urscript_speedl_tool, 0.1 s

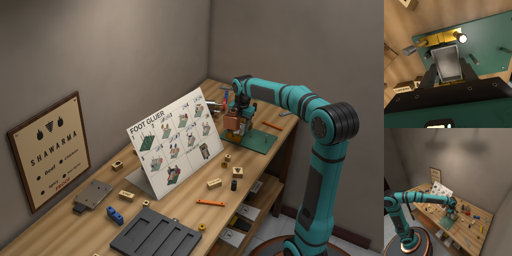R 241 1064 1497, 1 100 1, 86 0 -51, 56. Base. Camera 1110, 1 58 81, 100 -2 0

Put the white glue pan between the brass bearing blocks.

speedl(in_tool([-0.004, -0.005, 0.025, 0.00, 0.00, 0.00]), a=5)
rq_move(133)
set_base([0.000, 0.000, 0.00])
